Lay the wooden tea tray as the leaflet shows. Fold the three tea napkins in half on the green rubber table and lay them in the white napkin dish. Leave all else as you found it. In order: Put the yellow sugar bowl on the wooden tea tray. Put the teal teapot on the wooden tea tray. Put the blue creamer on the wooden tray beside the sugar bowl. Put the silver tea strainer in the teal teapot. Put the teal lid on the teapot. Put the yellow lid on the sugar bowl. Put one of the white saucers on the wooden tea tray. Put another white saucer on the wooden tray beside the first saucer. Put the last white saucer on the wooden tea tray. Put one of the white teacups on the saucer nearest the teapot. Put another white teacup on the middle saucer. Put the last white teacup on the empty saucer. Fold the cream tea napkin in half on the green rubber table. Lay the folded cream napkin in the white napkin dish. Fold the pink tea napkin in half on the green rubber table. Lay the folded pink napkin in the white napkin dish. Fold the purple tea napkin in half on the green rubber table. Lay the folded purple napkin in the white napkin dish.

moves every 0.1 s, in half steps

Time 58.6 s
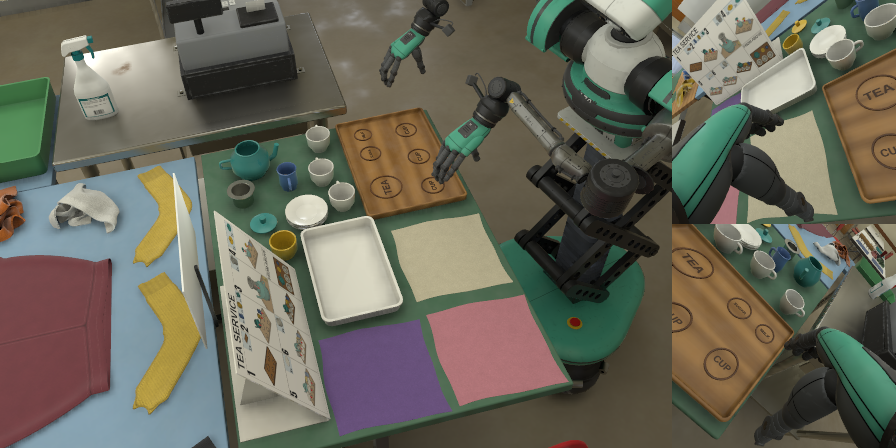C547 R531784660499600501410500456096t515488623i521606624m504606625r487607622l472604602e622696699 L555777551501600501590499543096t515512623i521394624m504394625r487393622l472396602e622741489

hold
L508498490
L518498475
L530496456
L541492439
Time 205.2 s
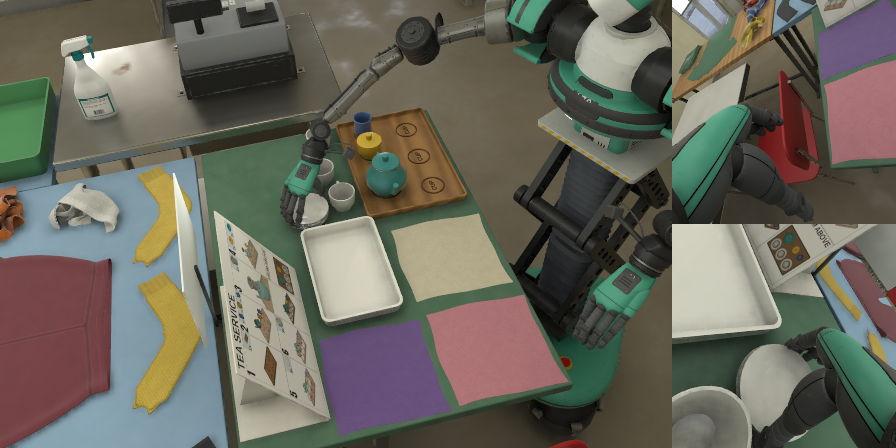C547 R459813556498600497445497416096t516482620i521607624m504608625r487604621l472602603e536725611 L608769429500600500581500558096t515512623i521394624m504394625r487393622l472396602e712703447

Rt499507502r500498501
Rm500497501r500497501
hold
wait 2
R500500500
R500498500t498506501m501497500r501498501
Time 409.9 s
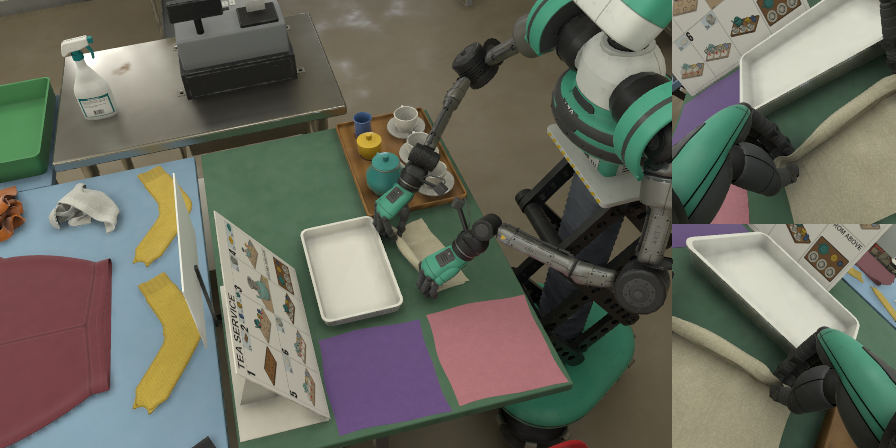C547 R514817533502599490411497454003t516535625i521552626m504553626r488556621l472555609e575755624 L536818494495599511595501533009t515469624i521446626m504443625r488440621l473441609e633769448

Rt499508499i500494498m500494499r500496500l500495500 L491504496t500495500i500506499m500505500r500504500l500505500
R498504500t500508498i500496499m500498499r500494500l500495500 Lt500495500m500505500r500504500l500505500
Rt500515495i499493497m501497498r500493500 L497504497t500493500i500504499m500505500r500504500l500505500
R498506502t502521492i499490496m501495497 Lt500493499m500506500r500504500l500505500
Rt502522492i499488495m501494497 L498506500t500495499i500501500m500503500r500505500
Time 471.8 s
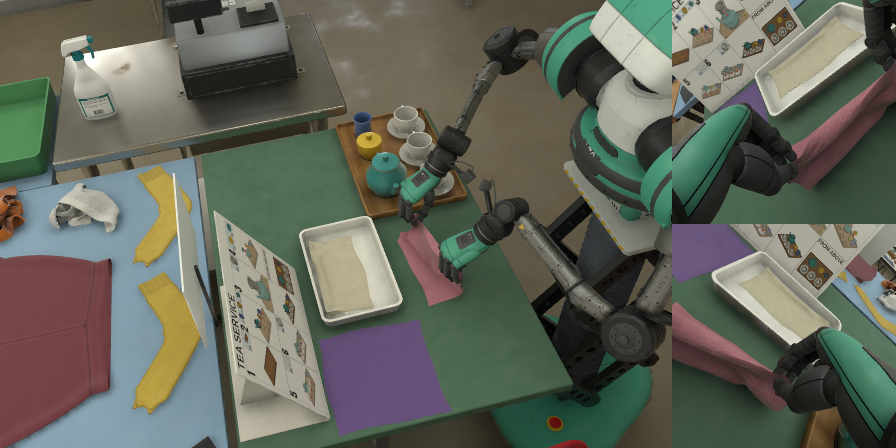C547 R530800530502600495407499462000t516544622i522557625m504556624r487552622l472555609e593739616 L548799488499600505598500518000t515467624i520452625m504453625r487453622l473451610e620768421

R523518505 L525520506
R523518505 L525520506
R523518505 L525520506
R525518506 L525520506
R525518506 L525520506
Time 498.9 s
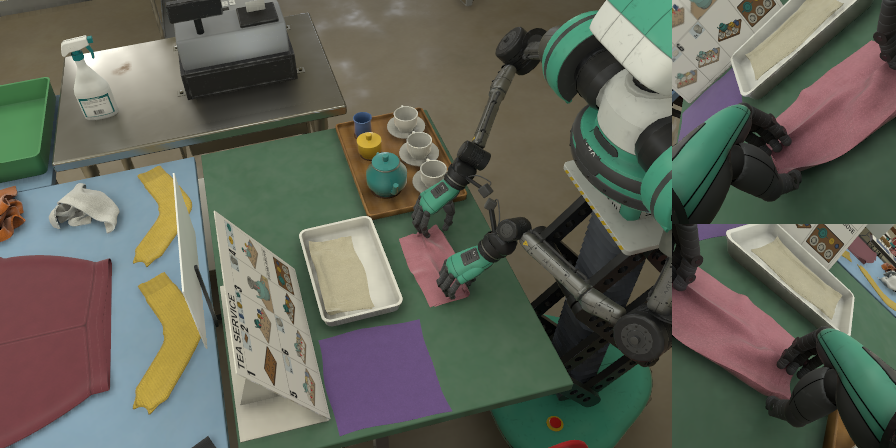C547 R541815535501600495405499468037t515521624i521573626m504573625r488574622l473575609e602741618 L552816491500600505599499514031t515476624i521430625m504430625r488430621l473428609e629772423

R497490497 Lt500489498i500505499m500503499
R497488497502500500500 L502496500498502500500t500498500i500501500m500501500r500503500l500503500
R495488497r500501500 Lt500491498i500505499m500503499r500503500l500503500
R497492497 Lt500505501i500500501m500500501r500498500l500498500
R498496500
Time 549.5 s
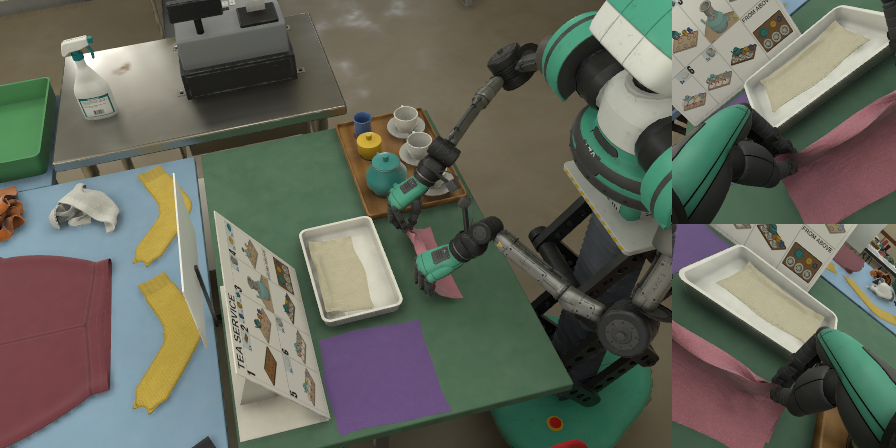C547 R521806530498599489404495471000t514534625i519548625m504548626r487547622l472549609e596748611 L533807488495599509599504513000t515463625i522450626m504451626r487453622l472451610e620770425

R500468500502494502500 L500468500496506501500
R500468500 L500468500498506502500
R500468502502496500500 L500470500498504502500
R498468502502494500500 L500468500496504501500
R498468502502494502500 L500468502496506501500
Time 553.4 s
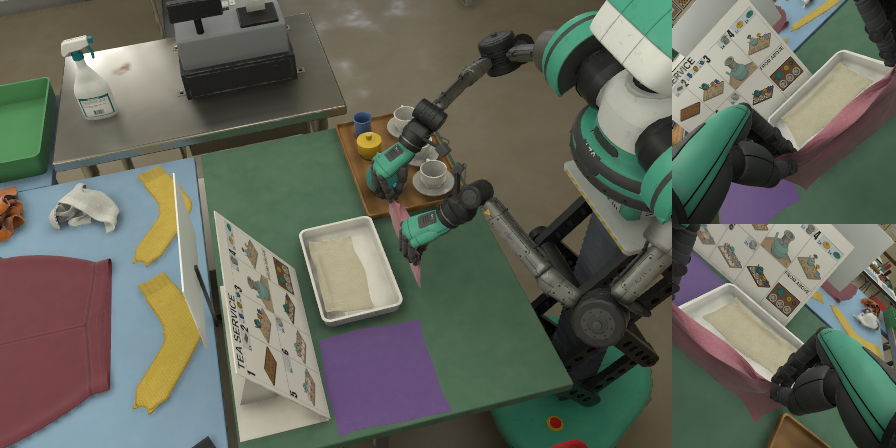C547 R512780532496600492408493462000t515534625i520548625m504549626r487547622l472549609e588739613 L525781489493600503600507502000t515463625i523450626m504451626r487453622l472451610e606763427

R470494503502498498500 L473490502
R471494502 L471494502
R469496501500500500500 L469498501
R469498501 L469498501t501486496i498509497
R469500501 L471500502t501484495i498510496m500505497
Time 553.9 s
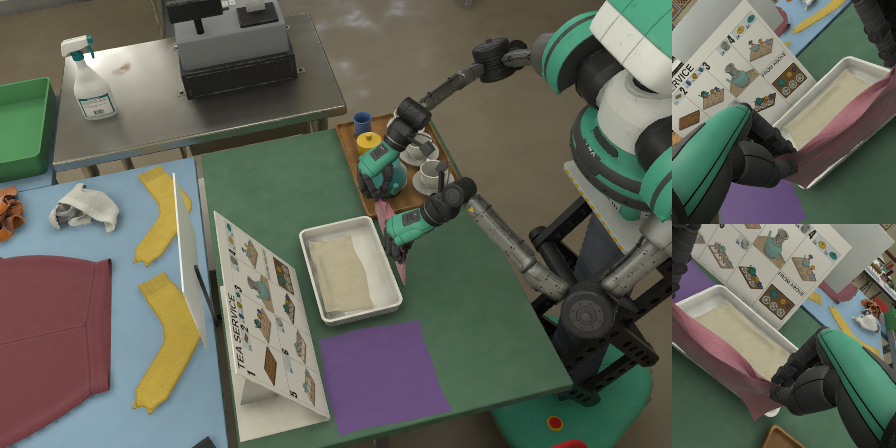C547 R503779532497600493408494461000t515534625i520548625m504549626r487547622l472549609e584741609 L516780489493600503600507502000t515464626i522450626m504451626r487453622l472451610e601761430

R471504502 L471502502t501482494m500506497
R471506500 L471504500t502480493i498511496
R474510498 L474508498t502478492i497511495m501507496
R478514499 L476514497t502477491i497512495
R482518500 L478518497t502478492
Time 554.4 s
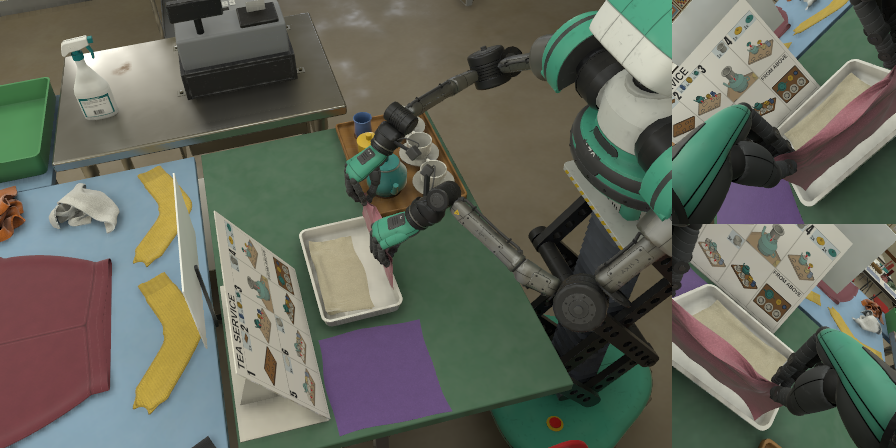C547 R496782532497600492408494461000t515534625i520548625m504549626r487547622l472549609e581744605 L508783489493600503600506502000t514463625i520449626m504451626r487453622l472451610e598759433

R486522499 L484522498
R488524499 L488524497
R490528500 L492528498
R492530500 L492528498t502483494i500510496m500505497
R492528498 L492528498t502485495
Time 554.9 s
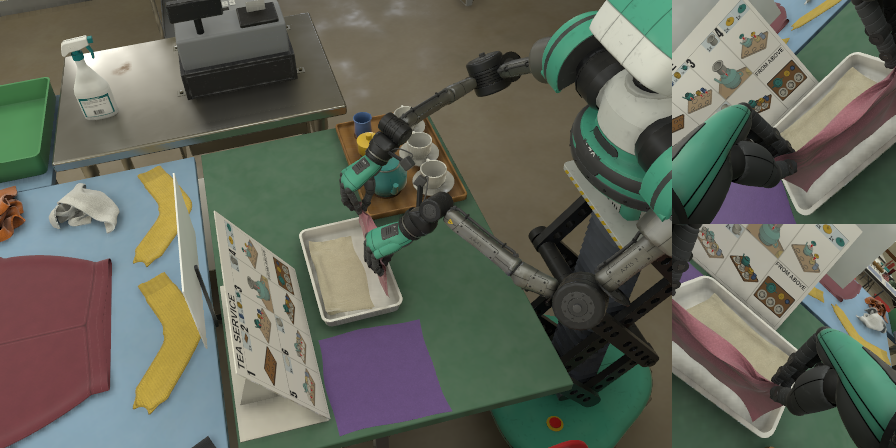C547 R493789532496600493408494461000t515534625i520548625m504549626r487547622l472549609e580746602 L505790489493600503600507502000t515463625i521449626m504451626r487453622l472451610e598760434

R492528498 L490528498t502483494e499500496
R490528498500500502500 L489528495500502502500t502482494i499511496m500506497e498498498
R486526497501498504500 L487526495t501483494e500500502
R484522496501496504500 L484524496499502504500t502482494m501506497
R484524496499496504500 L483524494499502506500t502480493i497512495m501507497
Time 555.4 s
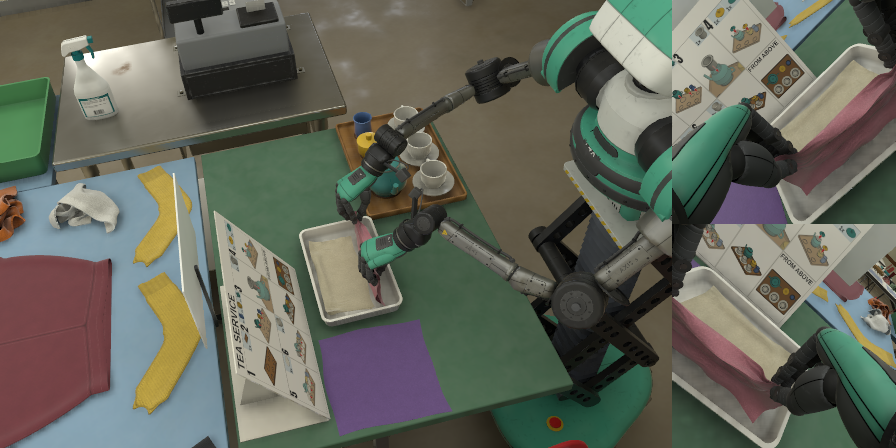C547 R489797531495600493409492459000t514534625i520548625m504549626r487547622l472549609e579749599 L501798488491600503600509501000t515463625i523450626m503451626r487453622l472451610e598760434

R481522496499496506500 L481522494499502506500t502478492i497512495
R481522496501496506500 L481522496499502506500
R480520497501496506500 L481520496499502506500
R481520496501494506500 L481520494499502504500
R479518495501496506500 L479518493499502504500
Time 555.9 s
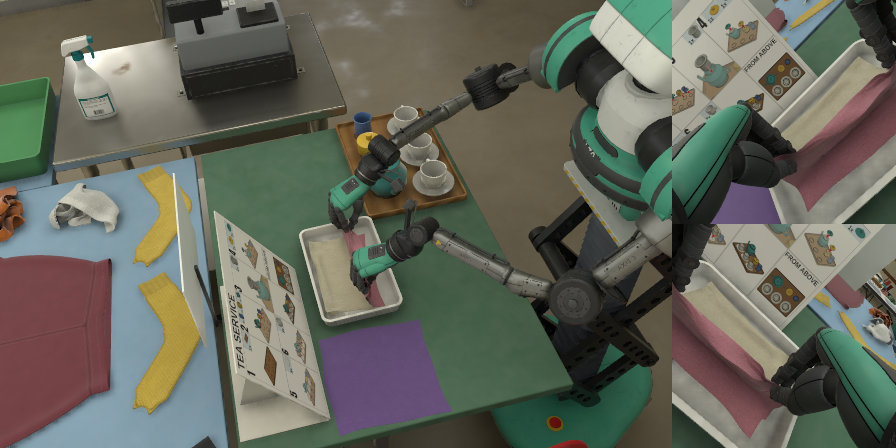C547 R483803529490599492412487455000t515534625i520548625m504549626r487547622l472549609e578751595 L496804486487599502599513499000t514463625i522450626m502452626r487453622l472451610e597759436

R477518495 L477518493
R477518495 L475518492
R475516494 L473516492
R475514494 L473514492
R474514496 L475514494
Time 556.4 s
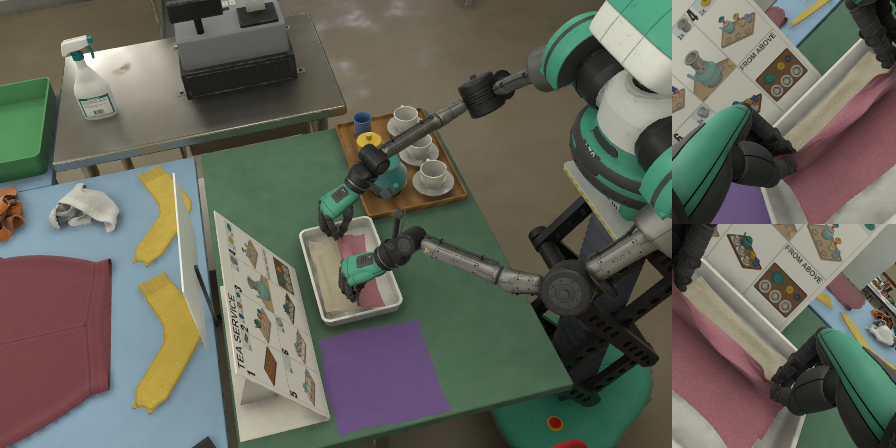C547 R477807528489599492412487455000t515534625i520548625m504549626r487547622l472549609e574753589 L489808485486599502599514499000t514463625i522450626m502452626r487453622l472451610e594757440

R472514496 L473512492
R475512494 L475512492
R479508495 L479510493
R486506497 L485506494
R494502499 L493502496
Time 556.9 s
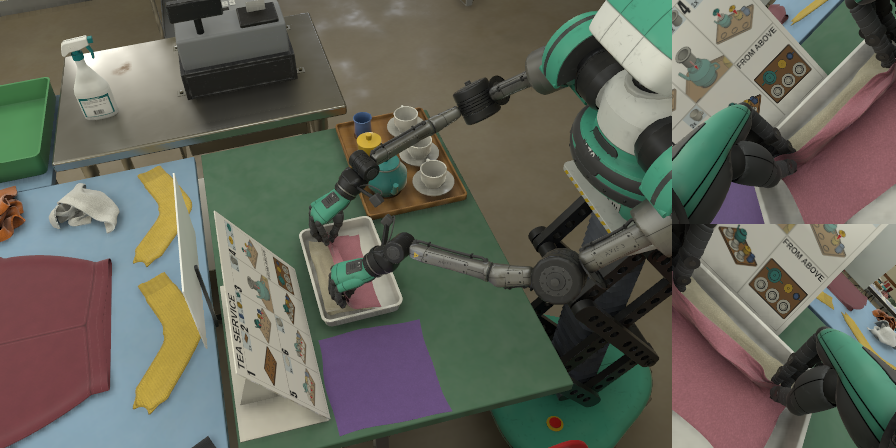C547 R471810526489599492412487455000t515534625i520548625m504549626r487547622l472549609e570752582 L483811483486599502599514499000t514463625i522450626m502452626r487453622l472451610e590753444

hold
R500500502
Lt502481493i498512495
Lt502483494i498511496m502506497
Lt502480493i498512495
R498498500 L498500500t503478492i499513494m502507496
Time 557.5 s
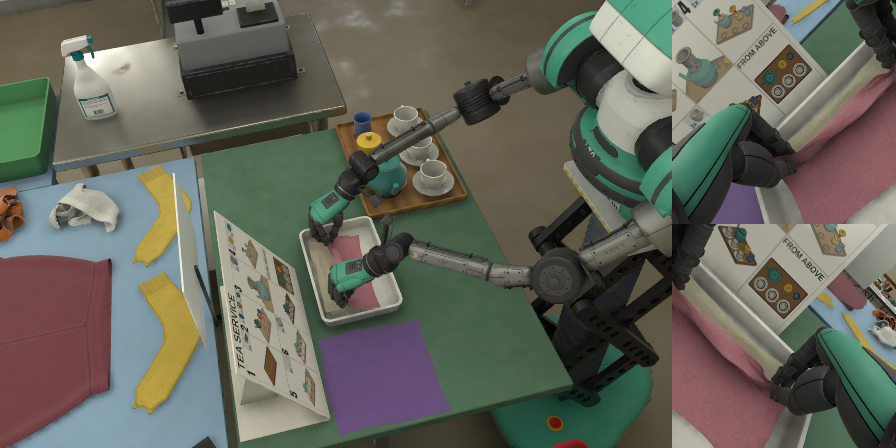C547 R471810526489599492412487455000t515534625i520548625m504549626r487547622l472549609e570752582 L483811483486599502599514499000t514463625i520450625m504452626r487453622l472451610e589753444

Le493490494
R496500499 L496498499
R494500499 L497500497
R492498498 L497500497t502481493i499512495m501506496
R492498498 L497500497t502487496i500509497m500505498e493492496
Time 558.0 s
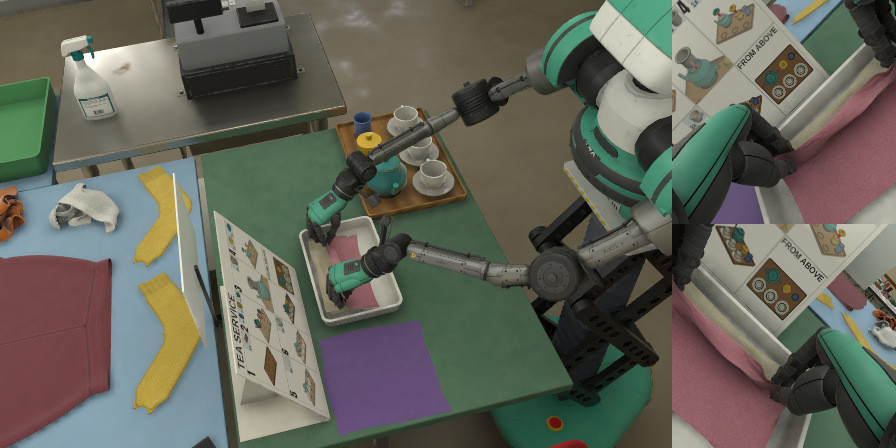C547 R469810526489599492412487455000t514534625i520548625m504549626r487547622l472549609e569752581 L482811483486599502599514499000t514462625i521449626m504451626r487453622l472451610e588751444

R493500496 L496500499e491490496
R495500497 L497500497t502486495i499510496m500506497e492490498
R494500499500500502500 L496500499t501487496i499509497m501505497e494492499
Lt501488496i499508497e494492499
L500500500
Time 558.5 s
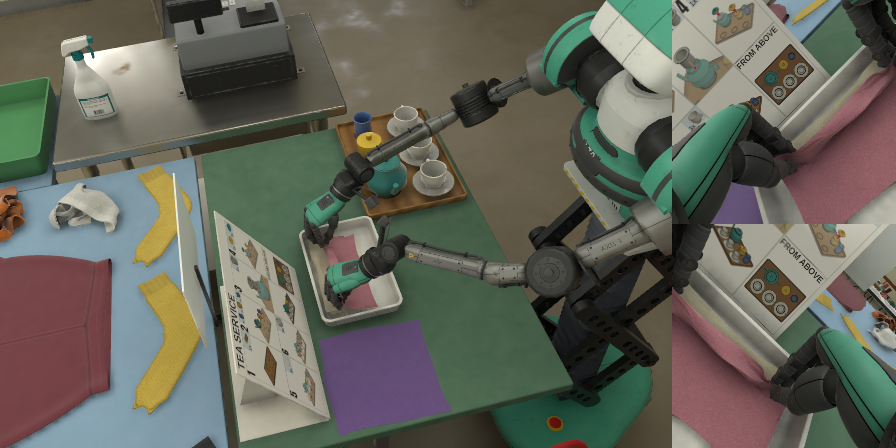C547 R468810525488599492412486455000t514534625i520548625m504549626r487547622l472549609e568752579 L481812483486599502599514499000t515463625i522450626m504451626r487453622l472451610e586749444

R500498500
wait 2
Rt502521493i500490496 Lm500504498r500499500
Rt502515495i500496498m500499498r500505500l499505500 Lt501493498i499502499m500499499r500495500l499495500
Rt501503498i501510502m499510500r500513501l499512501 Lt500503499i499492500m500489500r500490500l499488501
Rt500494499i500517502m500514500r500517500l499520501 Lt500509499i499485501m500486500r499479502l500483500
Rt500492499i500518501m500513499r500512500l500514500 Lt500511499i499484500m500487499r500485500
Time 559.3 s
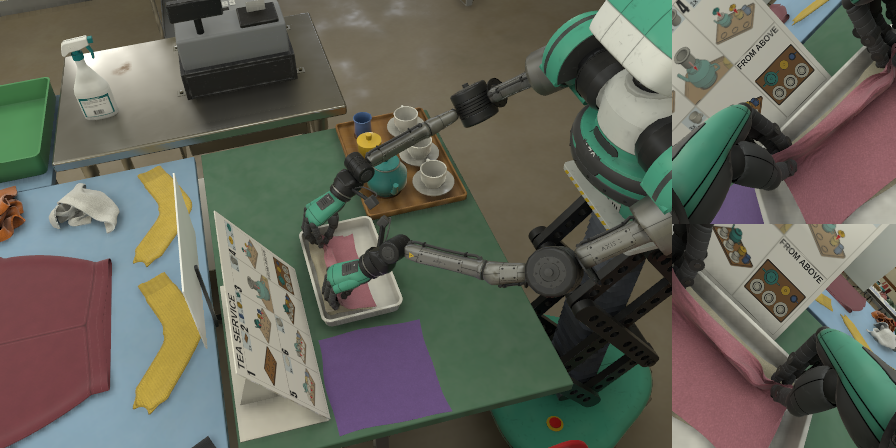C547 R468810525488599492412486455005t515535624i521554627m504556626r487558622l471560610e568752579 L481811483486599502599514499006t515464624i522444626m504443626r487444622l471441610e586748444

Ri500516499m500511499r500509499l501507499 Lt500509500i499489499m500491499r500490499l501494499
Ri500506498m500506499l501503499 Lt500504500i500496499l501495499
Rt500499500m500503500r500503500
hold
Ri500499500 Ll500499500
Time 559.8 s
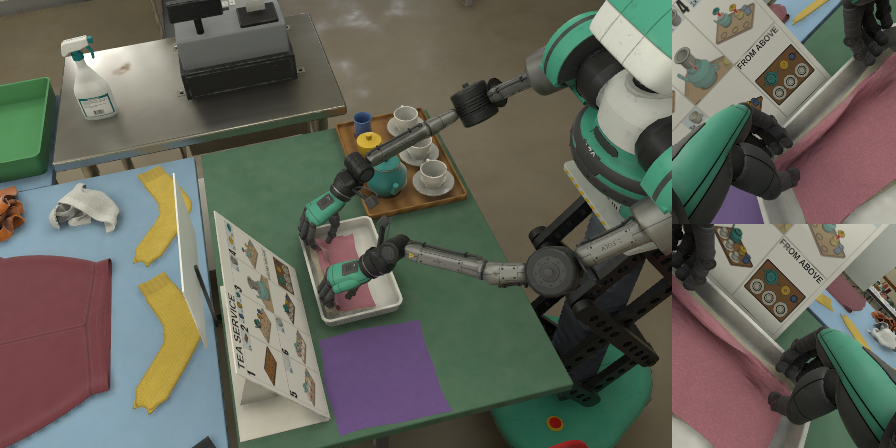C547 R468810525488599492412486455025t515527624i521567625m504567625r487567622l472569609e568752579 L481811483486599502599514499025t515473624i521433625m504434625r487434621l473431609e586748444

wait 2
R500498500
R500496500 L500496500
R500492500 L500494500
R500490500 L500490500
R500488500 L500488500
